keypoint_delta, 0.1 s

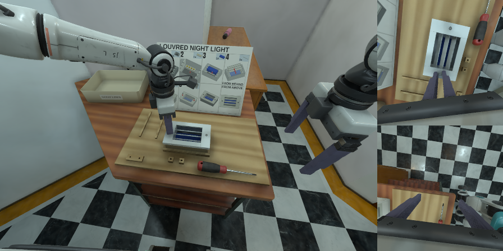R 303 340 222, 0 100 0, -15 0 -99, 123. L -72 417 358, 0 100 0, 21 0 -98, 14. Base. Head 4 48. Camera 1299, 0 74 67, 100 0 0

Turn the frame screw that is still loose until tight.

L500500500497500514503500486 B500500500
